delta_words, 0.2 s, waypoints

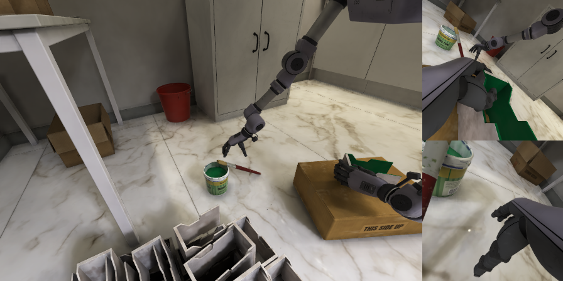R 98 668 859, 0 100 0, -100 0 10, 96, tips 15 -12 123, 26 105 124, 5 106 125, -16 106 122, -40 102 103. L 534 528 571, 34 23 91, 94 2 -35, 29, tips 18 -54 115, 25 -97 124, 5 -99 125, -16 -104 120, -40 -101 104. Base. Camera 741, -3 55 84, 100 6 0

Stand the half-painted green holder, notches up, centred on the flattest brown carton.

R right 1 L right 1 tipaway 0 open 16t500497498i501485496m500482496r498488497l498492495 B501500500
